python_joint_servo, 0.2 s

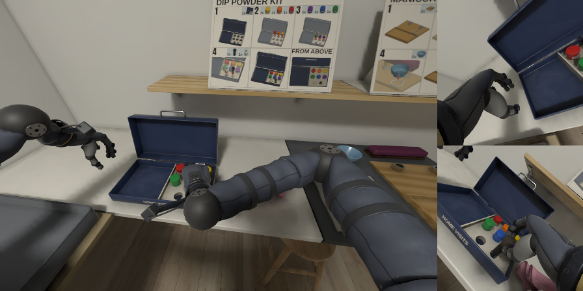R joints 85 14 -94 124 22 -98 96, 471 60 92, 40 8 -91, 90 17 41, 24, tips 15 27 124, 23 66 125, 6 66 125, -10 43 56, -22 42 51. L joints 76 70 -58 107 72 -77 30, 550 349 152, 0 0 -100, -100 8 0, 41, tips 15 -19 125, 24 -75 126, 7 -75 126, -10 -40 66, -22 -39 60. Torso joints 570. Base. Head -4 36. Camera 137 -6 496, 80 -6 -59, -7 -100 0
right.servo_j([1.477, 0.242, -1.638, 2.171, 0.390, -1.710, 1.676])
right.gripper.move(0.024)
right.move_thumb(0.015, 0.027, 0.124)
right.move_index(0.023, 0.066, 0.125)
right.move_middle(0.006, 0.066, 0.125)
right.move_ring(-0.010, 0.043, 0.056)
right.move_little(-0.022, 0.042, 0.051)
left.servo_j([1.321, 1.220, -1.021, 1.869, 1.257, -1.338, 0.527])
left.gripper.move(0.041)
left.move_thumb(0.015, -0.019, 0.125)
left.move_index(0.024, -0.075, 0.126)
left.move_middle(0.007, -0.075, 0.126)
left.move_ring(-0.010, -0.040, 0.066)
left.move_little(-0.022, -0.039, 0.060)
torso.move(0.570)
base.move(0.000, 0.000, 0.000)
head.move(-0.069, 0.634)

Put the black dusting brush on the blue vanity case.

right.servo_j([1.460, 0.242, -1.655, 2.167, 0.365, -1.704, 1.683])
right.gripper.move(0.009)
right.move_thumb(0.015, 0.041, 0.120)
right.move_index(0.023, 0.060, 0.123)
right.move_middle(0.006, 0.060, 0.123)
right.move_ring(-0.010, 0.044, 0.056)
right.move_little(-0.021, 0.041, 0.051)
left.move_thumb(0.015, -0.018, 0.125)
left.move_index(0.024, -0.076, 0.126)
left.move_little(-0.021, -0.040, 0.060)
